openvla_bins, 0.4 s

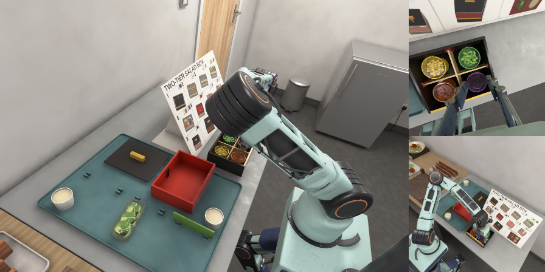R 165 20 948, -6 68 73, 43 -64 63, 52. Base. Camera 663, 12 -76 -64

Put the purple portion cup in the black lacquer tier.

128 128 128 129 128 126 124 128 128 128
